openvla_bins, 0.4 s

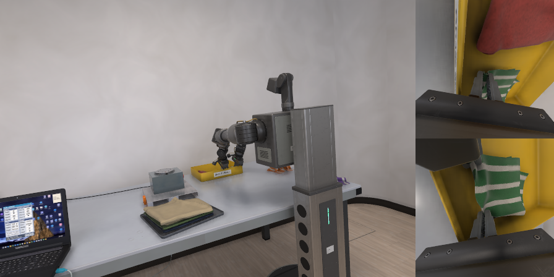R 227 259 2013, -17 87 46, -37 -49 79, 4. L 127 275 1978, 6 84 54, -37 -49 79, 10. Base. Camera 545, -11 -99 -12

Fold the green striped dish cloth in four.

120 91 132 133 129 129 0 121 90 132 132 127 131 14 128 128 128
